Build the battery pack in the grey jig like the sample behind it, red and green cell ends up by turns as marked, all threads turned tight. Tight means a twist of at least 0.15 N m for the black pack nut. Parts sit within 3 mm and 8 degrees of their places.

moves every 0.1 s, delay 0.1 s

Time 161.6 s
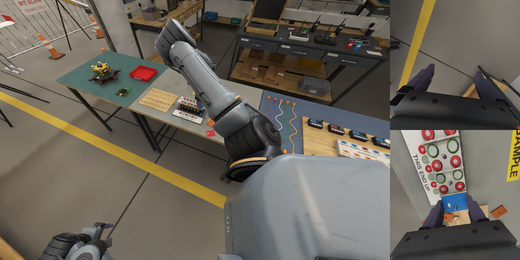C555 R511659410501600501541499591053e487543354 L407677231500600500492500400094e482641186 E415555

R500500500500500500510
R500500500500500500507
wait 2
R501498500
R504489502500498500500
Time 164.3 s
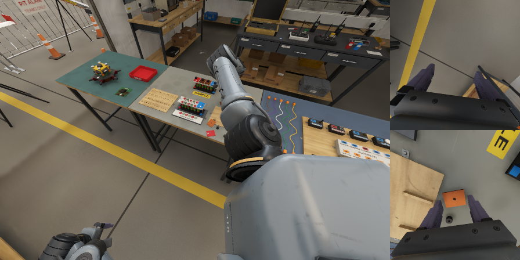C555 R555675437500600500483500599060e527567378 L405676235500600500492500400094e481640190 E415555

R501512500
R500507500
hold
hold
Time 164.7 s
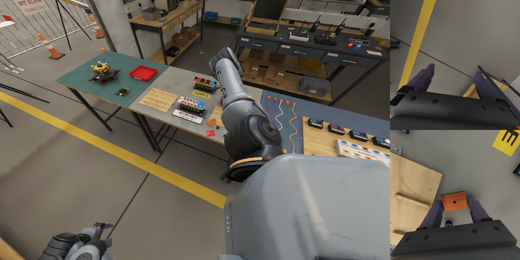C555 R555678437500600500483500599060e529568378 L405676235500600500492500400094e481640190 E415555

R500499500501501500460
R500500500501501500460
R500500500500500500460
hold
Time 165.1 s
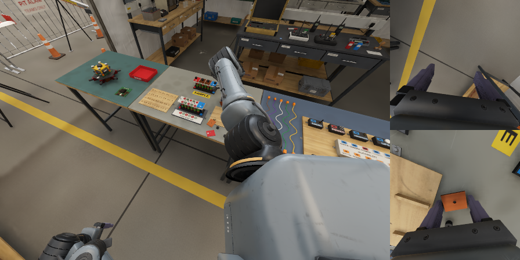C555 R555678437500600501484499599054e528568378 L405676235500600500492500400094e481640190 E415555

R500500500500500500490
R500500500500500500490
R500500500500500500490
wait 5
R500489500
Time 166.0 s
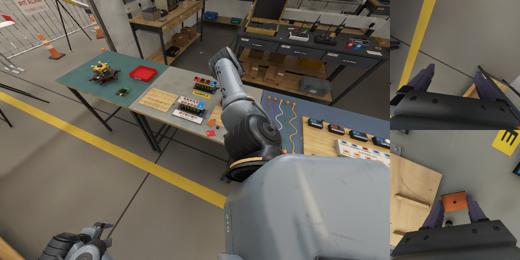C555 R555678437500600501484499599053e528568378 L406676235500600500492500400094e481640190 E415555

R498477500
R489468497500503500500
R479464493499506500500
R469467490499509500500
